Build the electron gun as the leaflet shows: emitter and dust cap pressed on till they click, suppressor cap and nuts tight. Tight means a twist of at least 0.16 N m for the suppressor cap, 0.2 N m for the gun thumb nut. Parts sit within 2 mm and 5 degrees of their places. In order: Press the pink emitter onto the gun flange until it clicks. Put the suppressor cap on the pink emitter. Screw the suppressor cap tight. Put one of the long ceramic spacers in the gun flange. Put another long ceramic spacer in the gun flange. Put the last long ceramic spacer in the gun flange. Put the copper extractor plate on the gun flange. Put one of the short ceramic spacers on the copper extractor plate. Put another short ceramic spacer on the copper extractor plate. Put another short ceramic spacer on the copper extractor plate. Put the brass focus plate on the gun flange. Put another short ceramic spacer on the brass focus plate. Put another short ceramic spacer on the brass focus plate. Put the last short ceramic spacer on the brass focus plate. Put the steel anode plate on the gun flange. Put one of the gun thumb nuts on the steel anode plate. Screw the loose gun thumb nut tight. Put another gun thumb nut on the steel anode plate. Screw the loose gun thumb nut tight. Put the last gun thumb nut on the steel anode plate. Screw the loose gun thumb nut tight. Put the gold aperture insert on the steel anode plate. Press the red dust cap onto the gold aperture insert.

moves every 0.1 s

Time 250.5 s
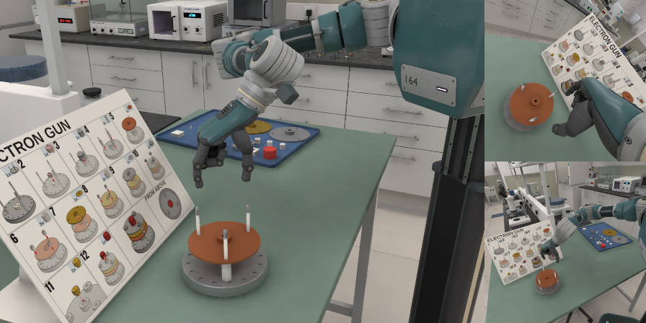C525 R489592438500600500404500470045t515506624i515587625m506544574r490540566l479540559e497555527

R500499554500484500500t500514500i500487500e520487573
R500499554500484500500t500512500i500488500
R499499553500484500500t500509500i500488500
R499499553500484500500t500508500i500493500
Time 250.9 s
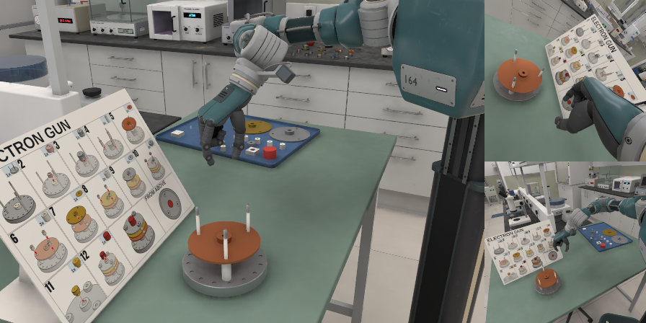C525 R489592462500600500415500448023t515520624i515572625m506544574r490540566l479540559e509549559

R499499553500483500500t500507500i500495500
R499499554500483500500t501503500i500497500
R499500554501484500500i499499500
R499500554501484500500t501505499i501493499m500500499r500500499
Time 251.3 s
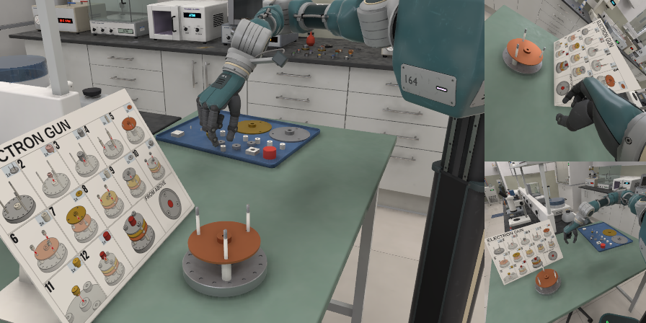C525 R488592486500600500430500428015t515526624i515567625m506544574r490540566l479540559e531538582

R498500554500484500500t500501500i500499500m500499500r500500501
R498499554500484500500t500506499i501493499m500500499r500500499
R499499554500483500500t499499500i499502500m500500501r500500501e540483515
R499499554500483501500e535490511
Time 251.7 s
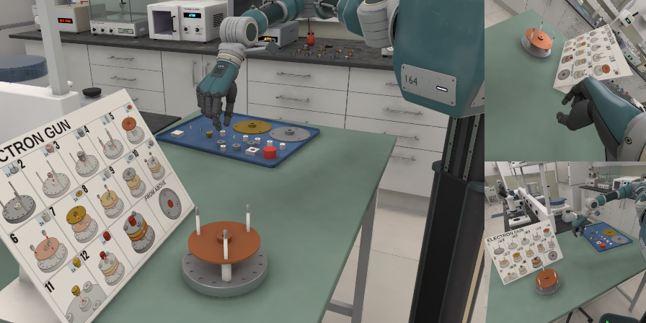C525 R488592510501600500450500413008t515530624i516562625m506543574r490540566l479539559e551529592

R499499553500483501500
R499500553501483500500
R499500553501483499500
R499500553501483500500
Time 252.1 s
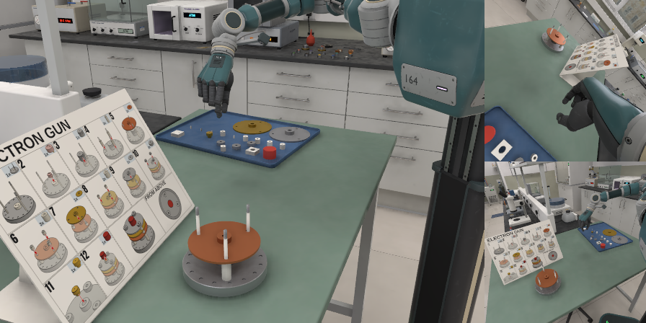C525 R487592534500600500473500404012t515527624i515565625m506544575r490540567l479539559e561527595

R499500553501483500500
R499499553501483500500
R499500551501482500500
R499502548501482499500
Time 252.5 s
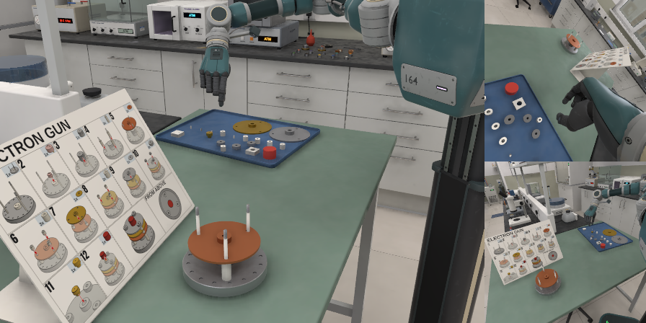C525 R486592558499600499498499400012t515527624i515565625m506544575r490540567l479539559e562528595

R499504541501481499500
R500506535501481500500
R500509534501484500500
R500514535501488499500
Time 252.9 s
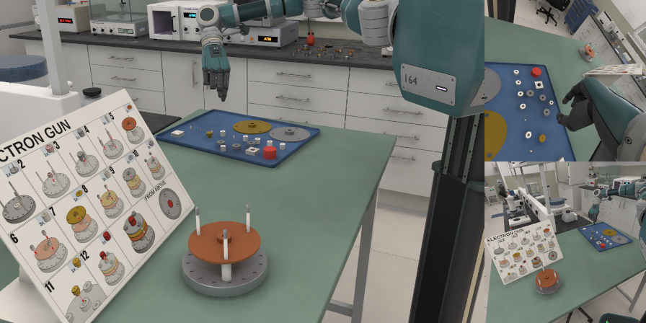C525 R486595575499600499524499403012t515527624i515565625m506544575r490540567l479539559e555530593

R499525535501493499500
R499536532
R500543520
R501545508
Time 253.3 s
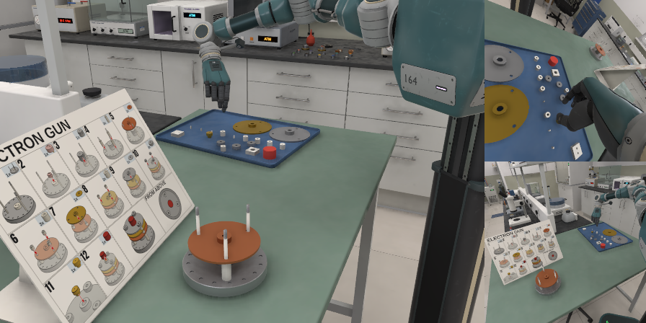C525 R485609589501600499530498405012t515527624i515565625m506544575r490540567l479539559e547533591

R501536502
R502524500
R502512499501500501500
hold
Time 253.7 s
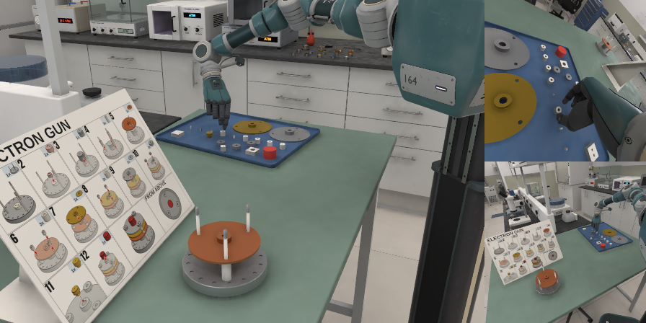C525 R485621589500600500530499405012t515527624i515565625m506544575r490540567l479539559e542535588

hold
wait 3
R501499498
hold
hold
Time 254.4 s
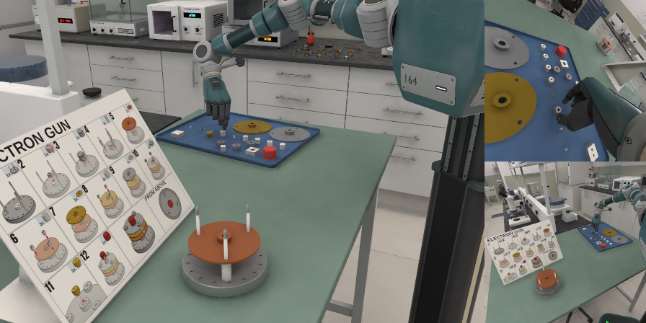C525 R485621589500600500530500405012t515527624i515565625m506544575r490540567l479539559e542535589

hold
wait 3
R502504499
R502510499
R501511499
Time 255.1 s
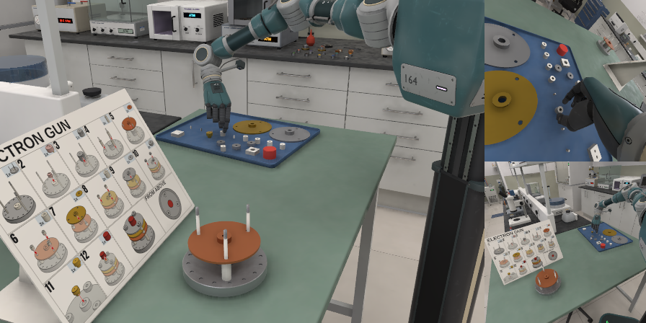C525 R485624589500600500530500405012t515527624i515565625m506544575r490540567l479539559e541536588

R501509500
R502505499
hold
R502499499
hold
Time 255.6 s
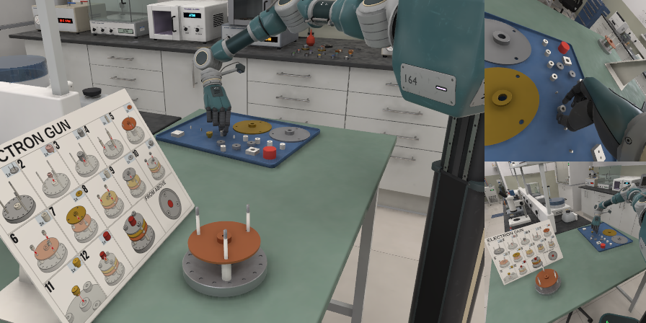C525 R485626589500600500530500405012t515527624i515565625m506544575r490540567l479539559e540537587

Rt500502500i500499500
Rt500504500i500496500
hold
Rt500504500i500496500
Rt500503500i500496500
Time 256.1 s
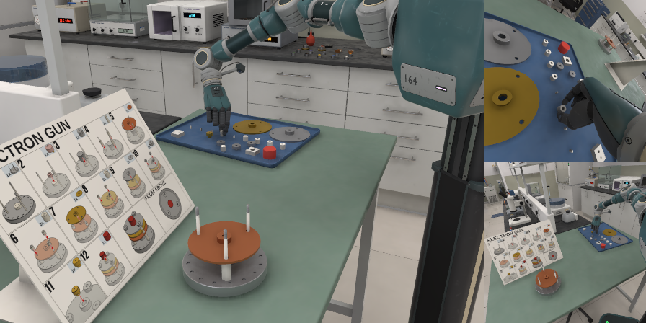C525 R485626589500600500530500405006t515532624i515561625m506543575r490540567l479539559e540537587

Rt500503500i500496500
Rt500499500i500499500
Rt500504499i500496499m500500499r500500499l500500499
Rt501508497i502492497m500500497r500500497l500500497
Rt501510497
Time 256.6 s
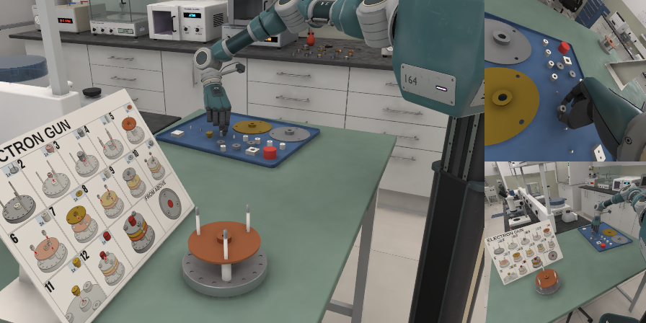C525 R485626589500600500530500405004t515533624i516559625m506544574r490540565l479540559e540537587

Rt501510497i502491497m500500497r500500497
Ri501491497m500500497r500500497l501501498
Rm500500497r500500497l501501498
Ri501490497m500500497r500500497l501501498
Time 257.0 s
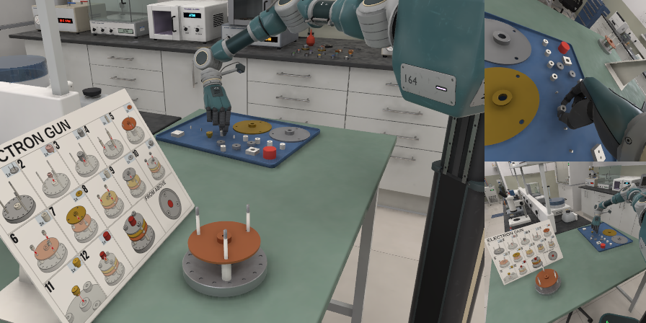C525 R485626589500600500530500405003t515533624i516559625m506544570r490540562l479540555e540537587

Rt501510497m500500497r500500497l500500498
R501498499m500500497l500500498
R501490499m500500497r500501497l500500498
R501480499
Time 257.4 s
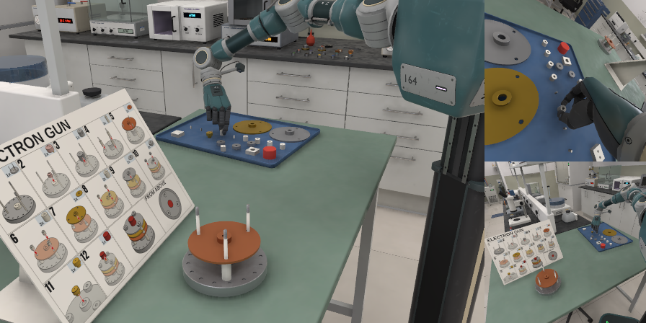C525 R485625589500600500530500405003t515533624i516559625m506544566r490540559l479541553e540536588

R502468499m500500497l500501498
R502458498
R502452494m500501498r500501499
R503451488e517495507
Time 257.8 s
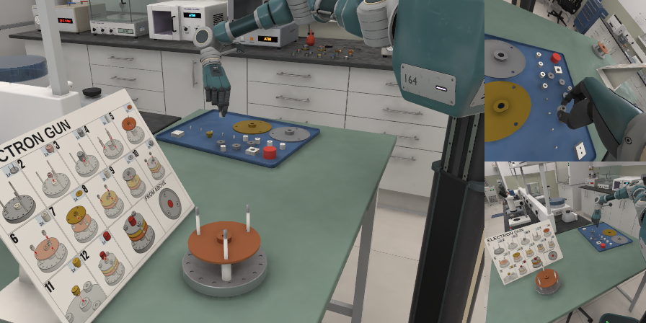C525 R485608588500600500530500405003t515533624i516559625m507544563r490541557l478542551e548532591

R504457476e516498506
R504466463r499501499
R505477454500503499500
R506487449500505500500
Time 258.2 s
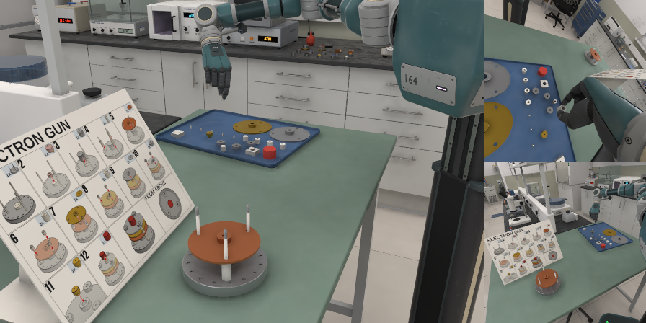C525 R486593574500600501529501404004t515533624i516559625m507545563r490542556l478542551e555530593

R506494447499505500500
R506498446499504500500
R506500446499504500500
R506501446499504500500
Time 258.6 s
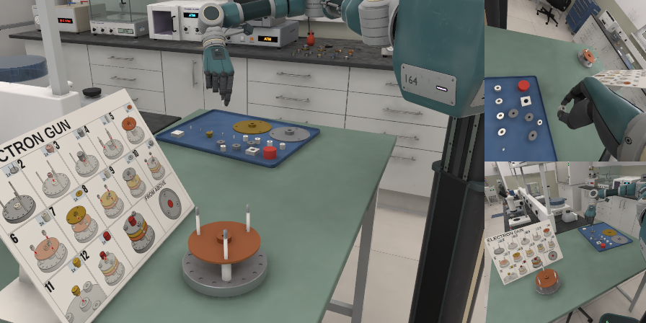C525 R489591551500600501522501403004t515533624i516559625m507545563r490542556l478542551e557529594

R507501446499504500500
R507500446499503500500
R506499447499503500500
R506500447499503500500
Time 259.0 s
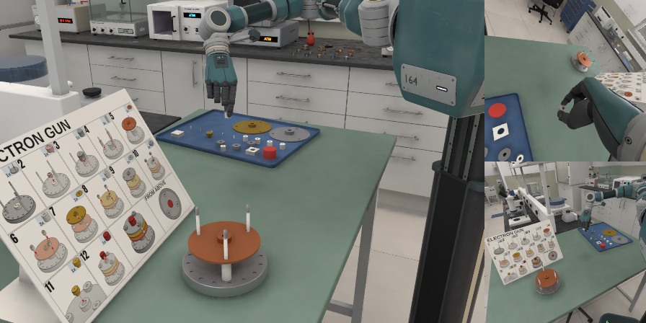C525 R491592528500600501517501402004t515533624i516559625m507545563r490542556l478542551e551530592

R506500447499504500500
R507500446499504500500
R507499446499503501500
R507499447499503501500
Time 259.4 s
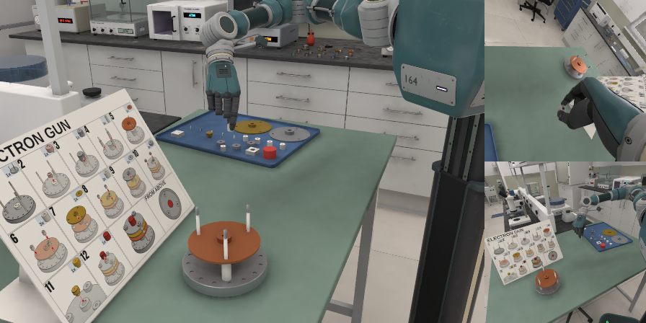C525 R493592504500600500512500401004t515533624i516559625m507545563r490542556l478542551e540534588

R507499447500503500500
R507499447500504500500
R507499447499504500500e467509476
R508499447499503500500e466508471
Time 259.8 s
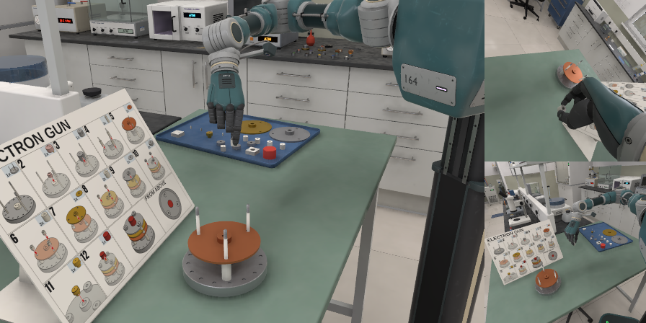C525 R495592481501600500507500400004t515534624i516559625m507545563r490542556l478542551e525539578

R508499447499503500500e466508467
R508500447499503500500e468508466
R507499447500504501500e468507460
R507499447500504501500e470506457
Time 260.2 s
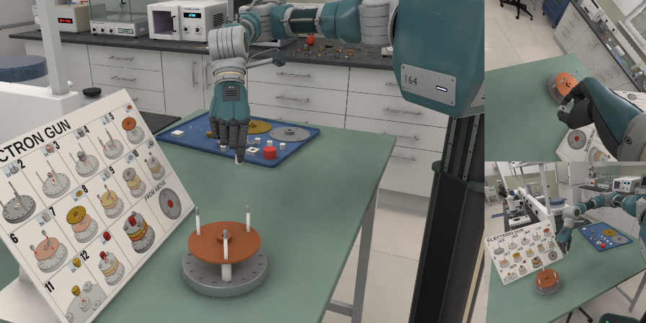C525 R498592458500600500502500400004t515534624i516559625m507545563r490542556l478542551e510542562

R507500447499503500500
R507500448499503500500
R507502454500503500500
R506504462500503501500
